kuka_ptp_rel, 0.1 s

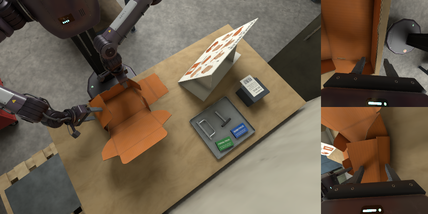R joints 96 53 -107 91 -53 31 136, 531 -160 976, 0 60 -80, 0 -80 -60, 63. L joints 106 18 -113 104 -70 11 85, 434 42 954, 0 1 -100, -100 -1 0, 55. Torso joints 758. Base. Camera 905 -22 1786, -26 18 -95, 55 84 1

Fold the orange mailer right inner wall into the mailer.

R: PTP_REL {A1 -0.05, A2 -0.07, A3 -0.03, A4 -0.13, A5 0.03, A6 0.04, A7 -0.05}
R: GRIP(62.6)
L: PTP_REL {A1 1.36, A2 0.02, A3 -0.60, A4 -1.91, A5 -0.12, A6 1.80, A7 -2.38}
L: GRIP(68.6)
